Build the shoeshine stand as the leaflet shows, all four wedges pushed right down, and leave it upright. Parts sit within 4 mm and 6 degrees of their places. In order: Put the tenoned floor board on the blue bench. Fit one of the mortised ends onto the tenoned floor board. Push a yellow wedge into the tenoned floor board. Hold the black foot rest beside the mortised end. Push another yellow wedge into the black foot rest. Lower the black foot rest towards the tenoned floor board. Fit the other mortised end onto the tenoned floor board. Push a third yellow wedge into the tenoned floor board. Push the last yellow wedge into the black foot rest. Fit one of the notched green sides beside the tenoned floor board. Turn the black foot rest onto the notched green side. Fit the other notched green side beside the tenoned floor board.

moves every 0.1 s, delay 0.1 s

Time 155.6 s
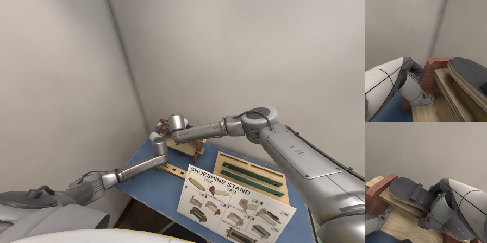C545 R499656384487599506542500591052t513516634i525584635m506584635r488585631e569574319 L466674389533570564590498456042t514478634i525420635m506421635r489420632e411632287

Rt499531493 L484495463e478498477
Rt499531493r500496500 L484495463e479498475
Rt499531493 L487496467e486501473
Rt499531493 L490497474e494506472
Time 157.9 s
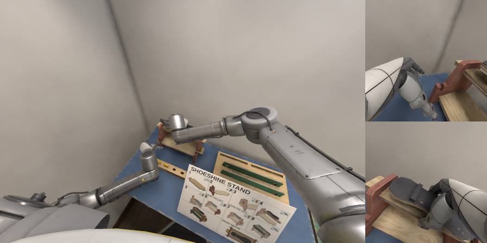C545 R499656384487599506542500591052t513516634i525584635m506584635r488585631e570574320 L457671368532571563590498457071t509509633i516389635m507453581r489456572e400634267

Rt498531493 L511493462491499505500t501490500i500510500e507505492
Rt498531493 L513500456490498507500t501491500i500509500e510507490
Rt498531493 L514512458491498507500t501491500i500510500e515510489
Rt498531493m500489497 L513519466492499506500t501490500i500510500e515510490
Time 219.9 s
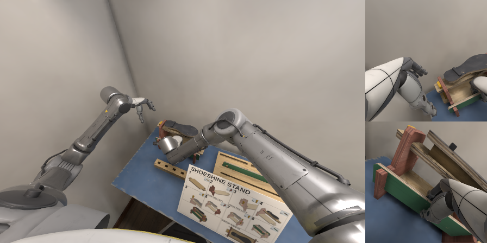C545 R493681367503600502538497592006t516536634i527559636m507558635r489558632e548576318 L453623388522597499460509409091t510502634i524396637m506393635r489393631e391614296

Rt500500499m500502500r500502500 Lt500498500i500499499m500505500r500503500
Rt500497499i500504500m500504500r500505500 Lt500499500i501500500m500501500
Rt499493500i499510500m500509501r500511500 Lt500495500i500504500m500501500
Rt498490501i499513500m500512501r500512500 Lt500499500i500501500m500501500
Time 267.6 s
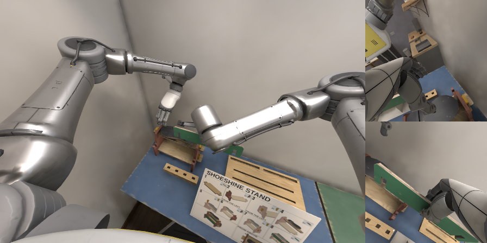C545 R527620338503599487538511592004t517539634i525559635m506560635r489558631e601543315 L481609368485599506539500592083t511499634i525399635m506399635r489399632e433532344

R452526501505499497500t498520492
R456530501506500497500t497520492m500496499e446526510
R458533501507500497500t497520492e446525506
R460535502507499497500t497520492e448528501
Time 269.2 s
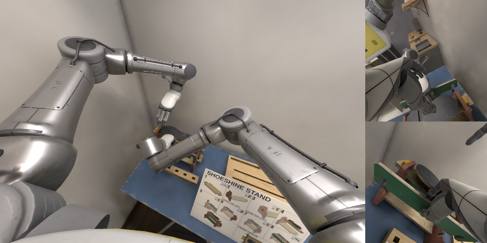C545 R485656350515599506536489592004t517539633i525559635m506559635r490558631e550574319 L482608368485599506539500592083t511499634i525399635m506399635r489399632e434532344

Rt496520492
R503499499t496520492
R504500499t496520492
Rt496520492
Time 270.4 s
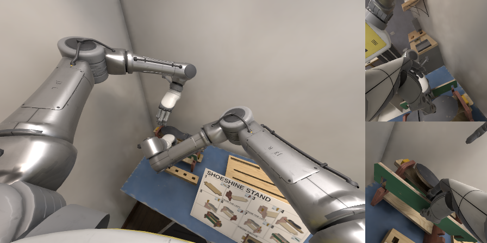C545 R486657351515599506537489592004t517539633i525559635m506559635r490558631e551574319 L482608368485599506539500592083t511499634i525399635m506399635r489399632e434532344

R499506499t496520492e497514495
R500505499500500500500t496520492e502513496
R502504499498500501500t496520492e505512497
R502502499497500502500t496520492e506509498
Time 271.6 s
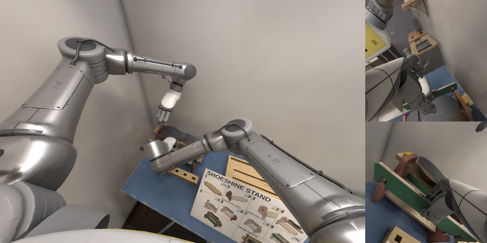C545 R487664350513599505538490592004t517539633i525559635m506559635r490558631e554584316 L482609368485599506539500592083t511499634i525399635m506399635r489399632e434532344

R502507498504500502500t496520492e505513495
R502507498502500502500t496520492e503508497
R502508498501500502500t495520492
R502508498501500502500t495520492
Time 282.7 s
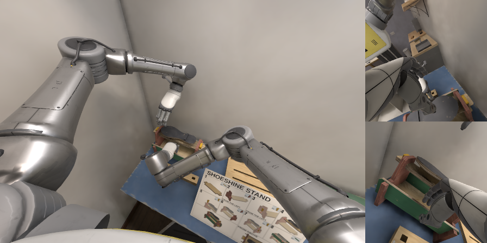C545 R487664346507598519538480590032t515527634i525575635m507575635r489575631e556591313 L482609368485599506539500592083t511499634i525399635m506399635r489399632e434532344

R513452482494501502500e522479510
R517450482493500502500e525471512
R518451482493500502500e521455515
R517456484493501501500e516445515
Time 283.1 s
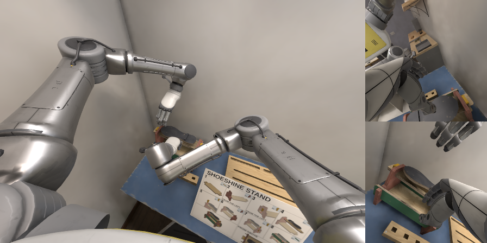C545 R493641338502600510539490591032t515527634i525575635m507575635r489575631e567576319 L482608368485599506539500592083t511499634i525399635m506399635r489399632e433532344

R513464487494501501500e511450511
R508475490e507465506
R505487494497500500500e504483502
Re503493501
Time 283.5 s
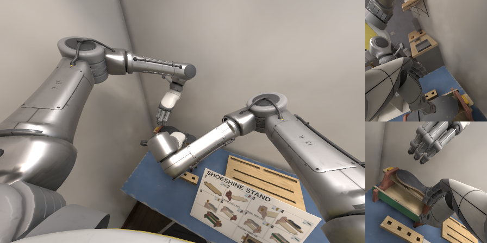C545 R496631334501600505540495591032t515527634i525575635m507575635r489575631e570563322 L481609368485599506538500592083t511499634i525399635m506399635r489399632e434532344

hold
hold
hold
hold
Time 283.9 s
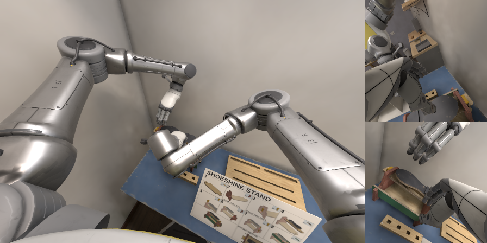C545 R497630334501600503540497592032t515527634i525575635m507575635r489575631e570560322 L482608368485599506539500592083t511499634i525399635m506399635r489399632e433532344

hold
hold
hold
hold
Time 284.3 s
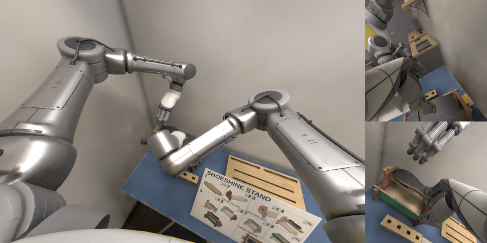C545 R497630334501600503540497592032t515527634i525575635m507575635r489575631e570560322 L482608368485599506539500592083t511499634i525399635m506399635r489399632e434532344

hold
hold
hold
hold
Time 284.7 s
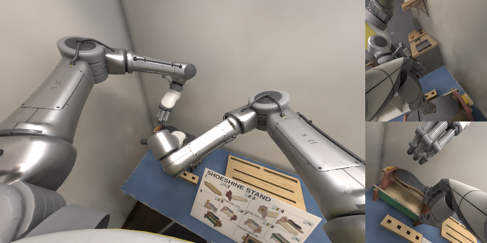C545 R497630334501600503540497592032t515527634i525575635m507575635r489575631e570560322 L482608368485599506539500592083t511499634i525399635m506399635r489399632e433532344

done
